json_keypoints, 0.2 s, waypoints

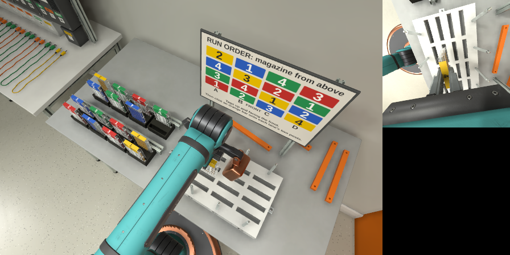R 382 16 208, 0 1 -100, 100 7 0, 13. Base. Camera 154 -116 905, 37 31 -88, 59 -81 -3
{"arm": {"points": [382.2, 14.5, 327.9, 365.6, 14.9, 207.9, 398.9, 17.3, 207.9]}, "base": [0.0, 0.0, 0.000]}

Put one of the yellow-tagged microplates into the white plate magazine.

{"arm": {"points": [371.2, -53.8, 323.5, 361.1, -54.6, 203.5, 381.4, -53.1, 203.5]}}
